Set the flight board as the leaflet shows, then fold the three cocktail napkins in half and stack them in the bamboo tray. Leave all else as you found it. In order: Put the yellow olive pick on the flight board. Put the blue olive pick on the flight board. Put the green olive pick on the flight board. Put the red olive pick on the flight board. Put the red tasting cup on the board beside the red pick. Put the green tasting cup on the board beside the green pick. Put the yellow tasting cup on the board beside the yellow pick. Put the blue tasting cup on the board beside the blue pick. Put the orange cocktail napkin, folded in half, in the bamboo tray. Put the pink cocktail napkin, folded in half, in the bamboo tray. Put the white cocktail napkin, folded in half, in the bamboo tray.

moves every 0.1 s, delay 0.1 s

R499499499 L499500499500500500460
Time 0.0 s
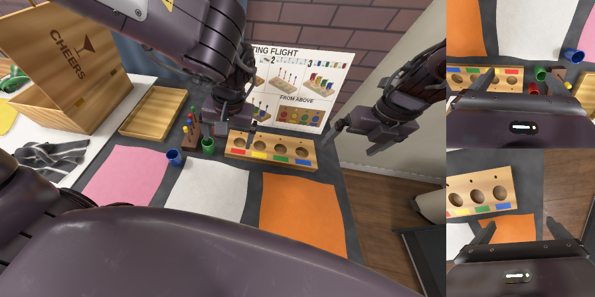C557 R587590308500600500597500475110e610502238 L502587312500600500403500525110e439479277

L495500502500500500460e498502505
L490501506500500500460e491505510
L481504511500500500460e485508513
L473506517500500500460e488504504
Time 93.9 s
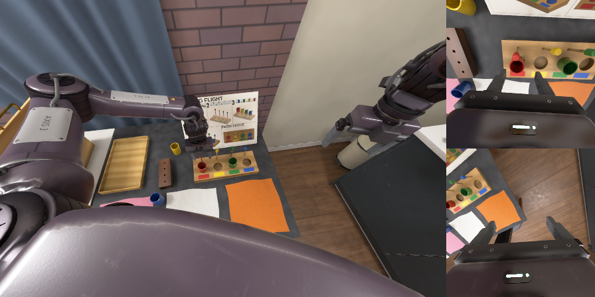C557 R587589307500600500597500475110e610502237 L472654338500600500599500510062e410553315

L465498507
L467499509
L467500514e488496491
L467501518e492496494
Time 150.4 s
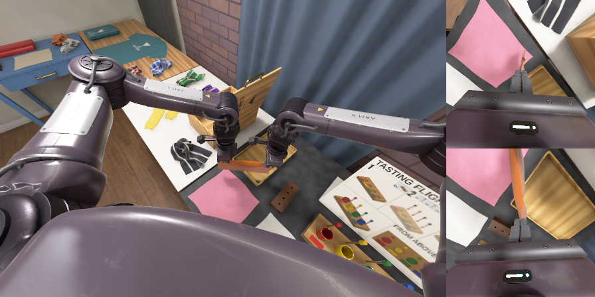C557 R547645322500600500513500599002e601549278 L501645328500600500513500599002e433548322

hold
hold
L498501502
hold
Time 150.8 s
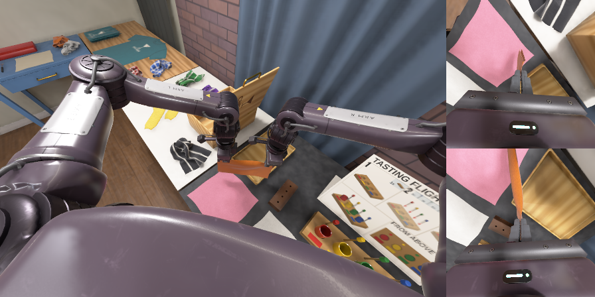C557 R546645323500600500513500599002e600550280 L501645329500600500513500599002e433548323

hold
hold
hold
hold
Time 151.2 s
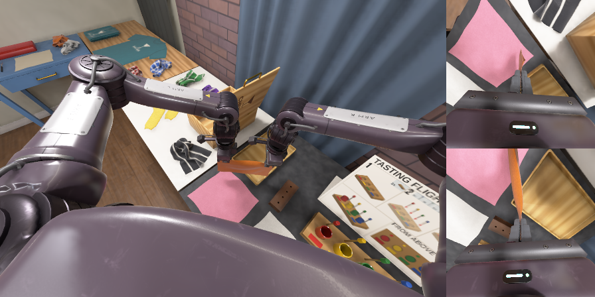C557 R546645323500600500513500599002e600550280 L501645329500600500513500599002e433548323

hold
hold
hold
hold
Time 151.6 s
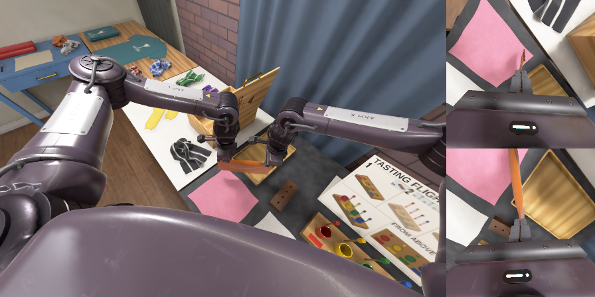C557 R546645323500600500513500599002e600550280 L501645329500600500513500599002e433548323

hold
hold
hold
hold
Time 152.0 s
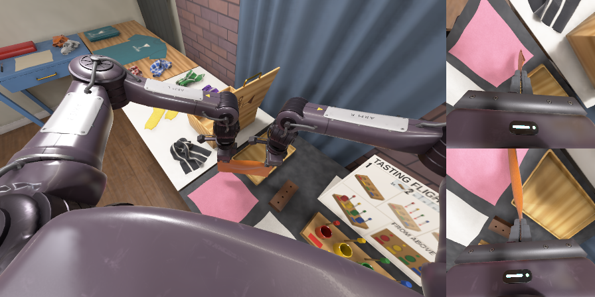C557 R546645323500600500513500599002e600550280 L501645329500600500513500599002e433548323

hold
hold
hold
hold
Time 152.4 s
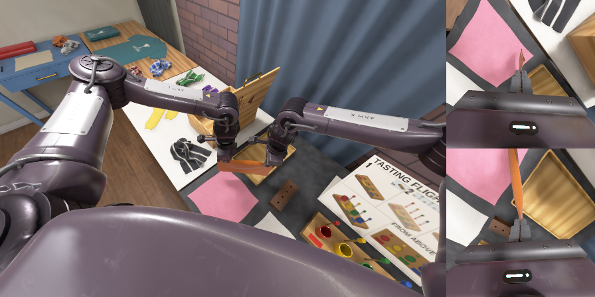C557 R546645323500600500513500599002e600550280 L501645329500600500513500599002e433548323

hold
hold
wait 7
R501499502500499500500 L502499500500499500500
R503499505501497500500 L504499500500497499500
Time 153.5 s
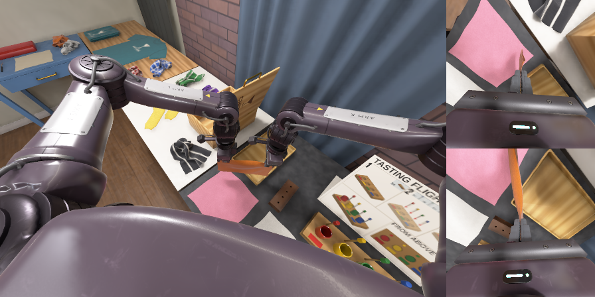C557 R546645323500600500513500599002e600550280 L501645329500600500513500599002e433548323

R506500509501495500500 L507500501501495498500
R509500513502494499500 L508500503502493498500
R511499517503492499500 L510499505502492497500
R513499520503490499500 L512499506503491497500
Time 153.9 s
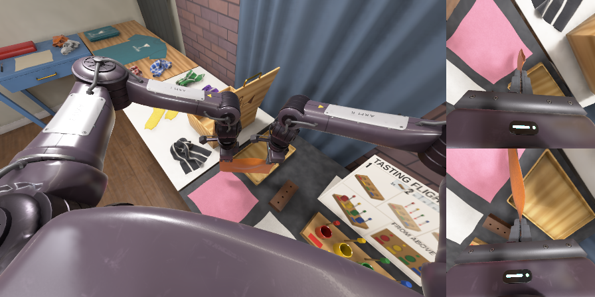C557 R549645327500600502506498600002e600549280 L504645330502600502506498600002e434549323

R513499521503490500500 L513499506503490497500
R512499522503490500500 L513500506503490497500
R511500522503490500500 L513500506504490497500
R510500522503491499500 L513499506504491497500
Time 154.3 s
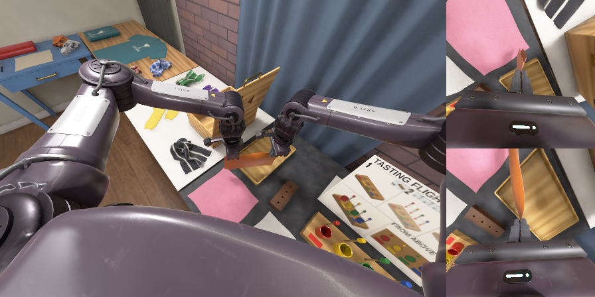C557 R555645337500600506491494599002e599548281 L509645333506600506491494599002e436550324

R510499522504491499500 L512499507504491497500
R510499522504490500500 L512500508504490497500
R509499523504490501500e492498505 L514500508504490497500
R509500524504490500500 L515500508504490498500
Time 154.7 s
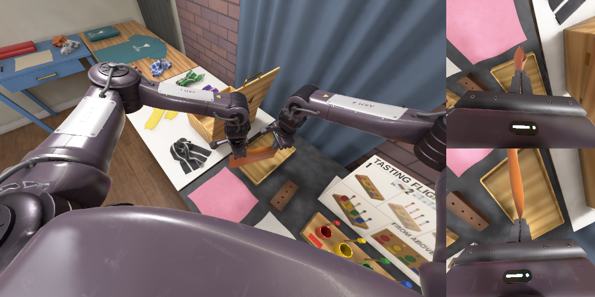C557 R559645347500599511476489597002e597548282 L515645336509599513476489596002e440552324

R510500526504489500500 L516500509505489498500
R511501527504488501500 L517500510506488498500
R510500529505487501500 L518500511506488498500
R509501530505487501500 L518501512506488498500
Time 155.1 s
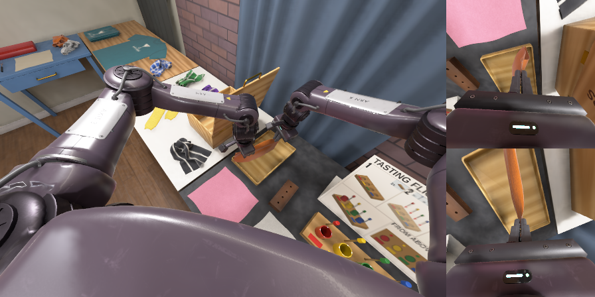C557 R564646359496599516460484590002e593548284 L523646341509597522459484590002e447554324

R507502529505488502500 L517502512506489499500
R506502527505489502500 L515503512506490499500e527503496
R504503523504491501500 L512503512505491499500
R501504520503493501500 L508503512504493500500
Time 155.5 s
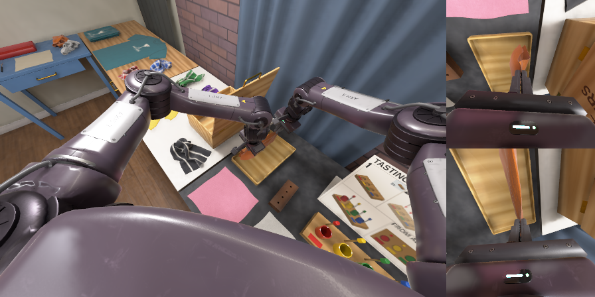C557 R568647373490597521444477580002e586551288 L531647347506595532444477580002e457555323

R497506515502495500500 L501506510503496500500
R494508510501498500500 L495509508501498500500
R492513507 L493514507
R493516504 L493517506
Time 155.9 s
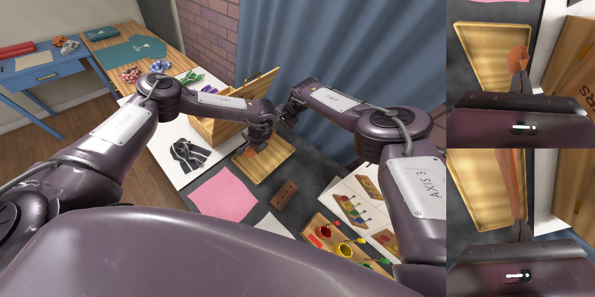C557 R567650381487596523439474575002e575556292 L532650352504593536439474574002e461557322

R495514502 L494514504
R497509500 L496509502
R498503497 L498505500
hold
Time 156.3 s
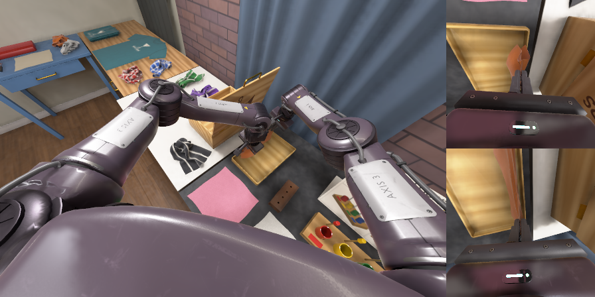C557 R565657384487596523439474575002e564565293 L530656354504593535438474575002e460560321

R500498495
R500498495
hold
hold
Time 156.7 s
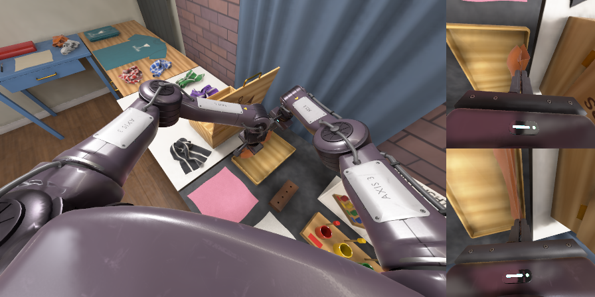C557 R565657384487596523439474575002e563566293 L530657354504593536439474575002e460561321

hold
hold
hold
hold
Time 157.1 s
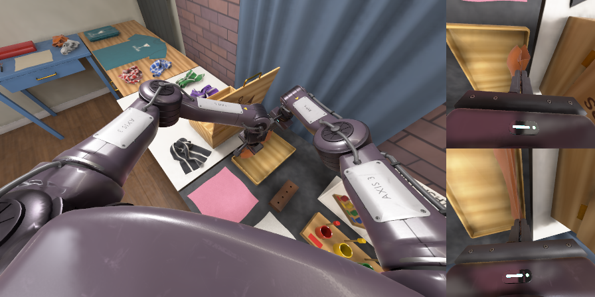C557 R565657384487596523439474575002e563566293 L530657354504593536439474575002e460561321

hold
hold
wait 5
Le499507499
Le495520497
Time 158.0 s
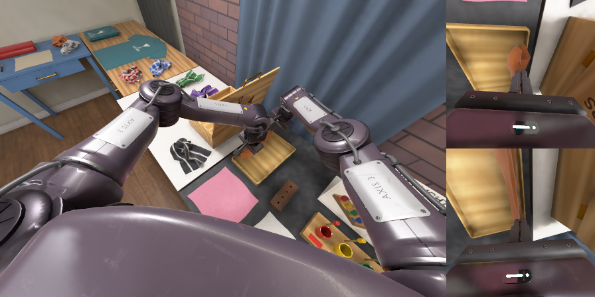C557 R565657384487596523439474575002e563566293 L530657354504593536439474575002e460561321

Le492528495
Le493530493
Le494529492
Le495529490
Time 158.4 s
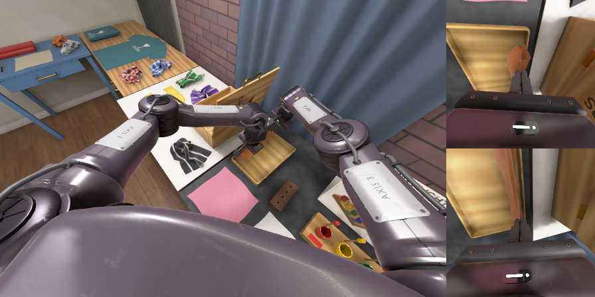C557 R565657384487596523439474575002e563566293 L530657354504593535439474575002e457571319

L500499498e497528489
Le498527487
Le500527486
Le501525485
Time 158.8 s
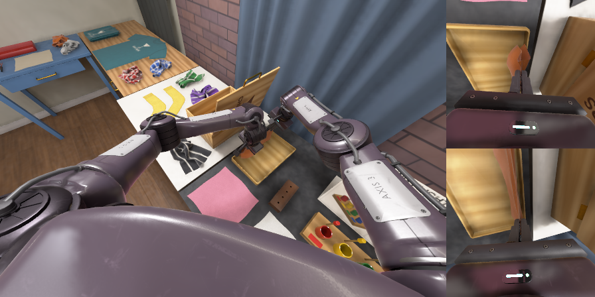C557 R565657384487596523439474575002e563566293 L530657354504593535439474575002e454584315

Le502524484
Le503523483
Le503523482
Le503521481
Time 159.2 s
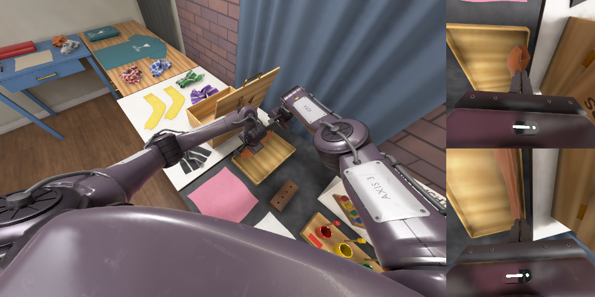C557 R565657384487596523439474575002e563566293 L530657354504594535439474575002e455595307

Le503519481
Le502517482
Le501515484
Le500513485
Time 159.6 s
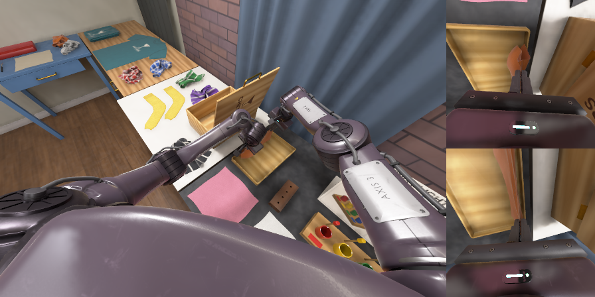C557 R565657384487596523439474575002e563566293 L530657354504594535438474575002e456605298

Le499512486
L499499499e499510488
R500499494 Le499507491
R500499493 L499500498500500501500
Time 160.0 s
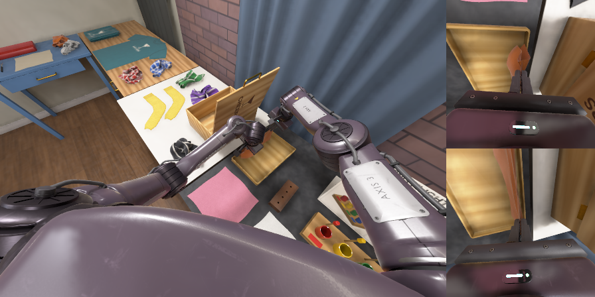C557 R565657384487596523439474575002e563566293 L530657354504594535438474574002e456611291

R501500491500499500500 L500502497499500502500
R502502491499499501500 L502504496498499503500
R504504491 L504505494497499503500
R504506490499499501500 L505507493497499503500
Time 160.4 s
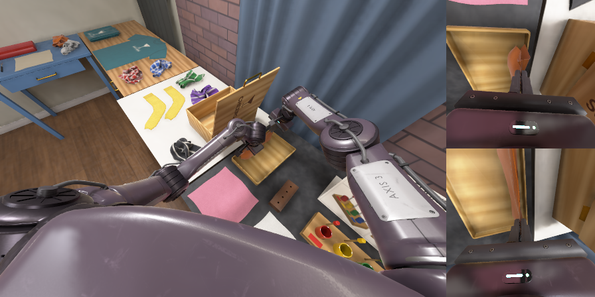C557 R566658382487597522438474574002e566565293 L531658354501594534439474575002e458611289

R505508488 L505508492497498504500
R504508488499500501500 L505508491498498504500
R506508487 L506508491498499502500
R506509487500500501500 L506510491498500502500
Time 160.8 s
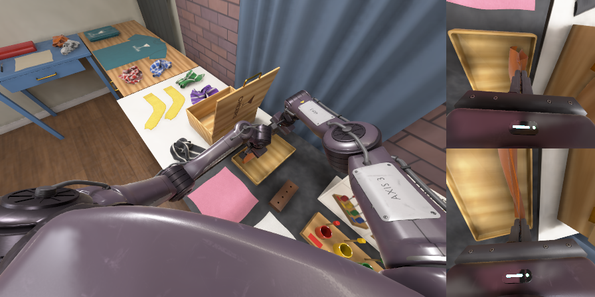C557 R568662379485597521438474574002e568567292 L533662351495595529438474574002e462610289

R507509487 L507510490498500502500
R507509487 L507510489499499502500
R507509487 L507510489499499501500
R506509486499499500500 L507510490
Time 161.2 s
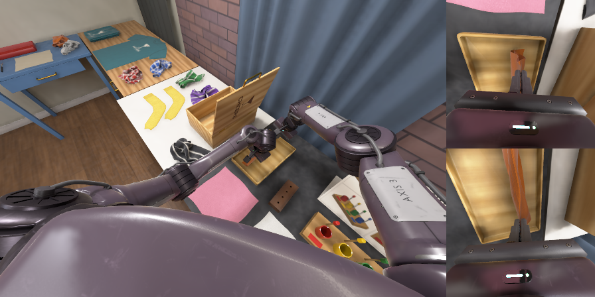C557 R571667375484596521439474574002e575567290 L536667347491596527439474574002e465609289

R506510487 L507509490499500501500
R506510488500500500500 L505509490
R506509488 L506510490
R507508488 L507510490
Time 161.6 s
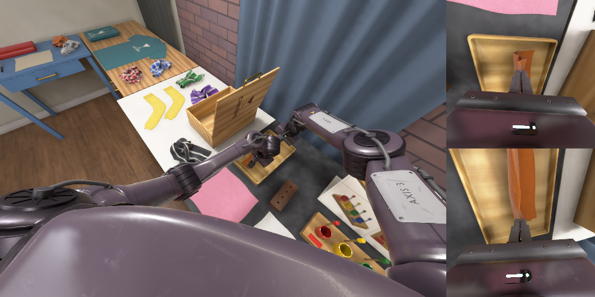C557 R575672371484597520438474574002e579569288 L540671343490596525439474574002e468608289

R507509488 L507509490499500500500
R506510489 L506510490
R506510489 L505511491500499500500
R505510489 L505511491
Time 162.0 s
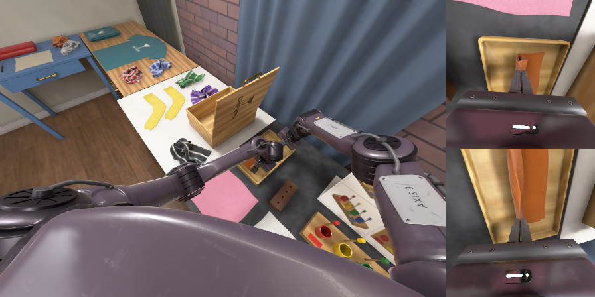C557 R578676367484597520438474574002e583570286 L543676339490596524439474575002e470608288

R505510490 L505510492500500500500
R504509492 L504509493
R503507493 L502507494
R501504495 L501505496
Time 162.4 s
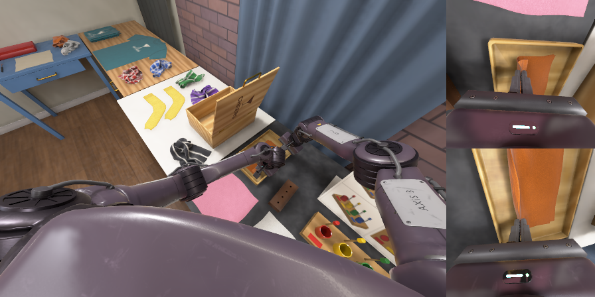C557 R581681364484597520438474574002e585573284 L546681336489596524438474574002e473607288

R500502496 L500503497
hold
hold
hold
